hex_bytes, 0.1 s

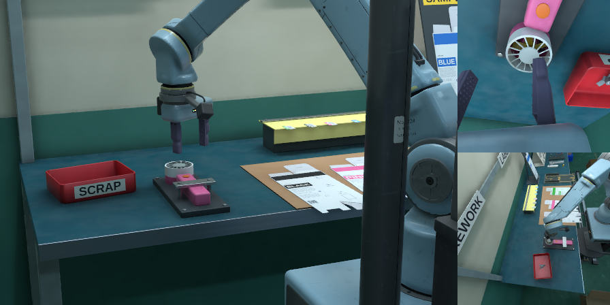R -100 349 1353, 0 100 1, -66 0 -75, 63. Camera 434, 0 26 97, 100 1 0

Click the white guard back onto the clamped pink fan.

85F879794800800800034
